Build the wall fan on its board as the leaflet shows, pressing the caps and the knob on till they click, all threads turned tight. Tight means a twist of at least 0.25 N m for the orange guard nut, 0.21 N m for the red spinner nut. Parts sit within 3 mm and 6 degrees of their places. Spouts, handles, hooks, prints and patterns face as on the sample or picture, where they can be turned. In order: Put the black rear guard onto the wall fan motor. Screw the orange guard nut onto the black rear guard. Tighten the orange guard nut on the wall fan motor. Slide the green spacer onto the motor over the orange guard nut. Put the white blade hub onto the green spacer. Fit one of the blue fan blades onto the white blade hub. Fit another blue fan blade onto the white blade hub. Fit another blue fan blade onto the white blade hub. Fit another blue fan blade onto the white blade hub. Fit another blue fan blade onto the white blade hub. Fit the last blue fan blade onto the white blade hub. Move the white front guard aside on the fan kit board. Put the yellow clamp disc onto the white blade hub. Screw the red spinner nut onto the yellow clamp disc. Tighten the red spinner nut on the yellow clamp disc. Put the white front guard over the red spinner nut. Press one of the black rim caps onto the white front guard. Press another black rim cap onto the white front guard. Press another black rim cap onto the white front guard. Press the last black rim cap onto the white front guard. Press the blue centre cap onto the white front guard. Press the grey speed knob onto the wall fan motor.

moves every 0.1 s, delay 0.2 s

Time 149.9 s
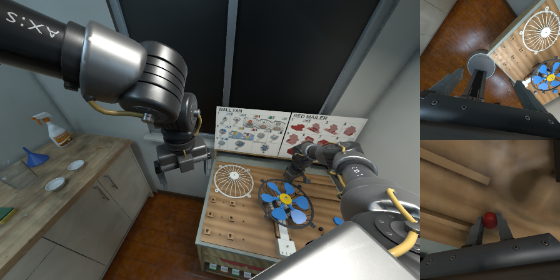C539 R626691377500600500408500460028e615583328 L485586311500600500593500536110e437488276 E478539

R496451497500475500500
R492447495500470500500
R484450488499466500500
R477456480499464500500
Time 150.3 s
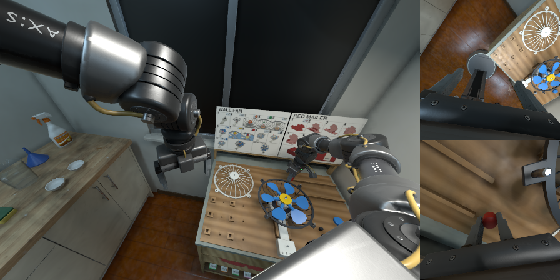C539 R625675377500600501421501439028e625569324 L485586311500600500593500536110e437488276 E478539

R471467470499463500500
R469475462499462500500
R468482456499462500500
R469485454499463501500
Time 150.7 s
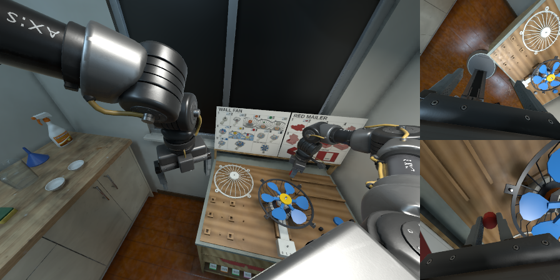C539 R616660369501600501459501409028e634561316 L485586311500600500593500536110e438488276 E478539

R469487453499464501500
R469489453499465500500
R471493456499469500500
R474498461499474500500
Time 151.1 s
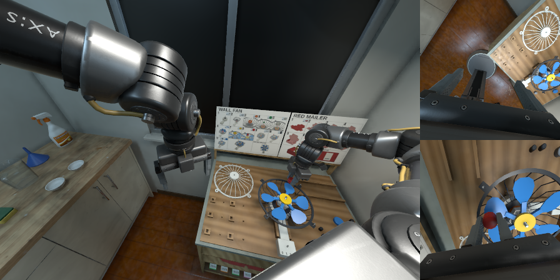C539 R604654351500600501507501400028e639559309 L485586311500600500593500536110e437488276 E478539

R481503471499481500500
R488507481499488500500
R494507491499494501500
hold
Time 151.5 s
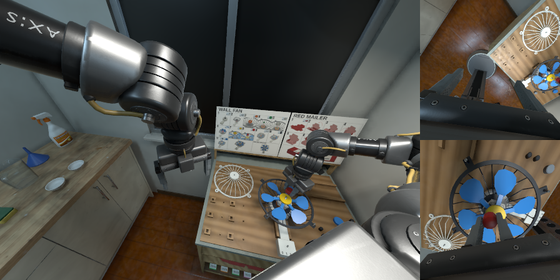C539 R595653338501600500539500408028e640559307 L485586311500600500593500536110e438488276 E478539

hold
hold
R500503499
R500506499501500499500
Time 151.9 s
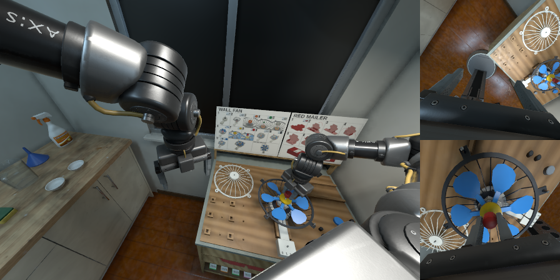C539 R594655336500600500542500409028e640559307 L485586311500600500593500536110e437488276 E478539

R500510499
R499510500
R500510500
R500509500500502500500
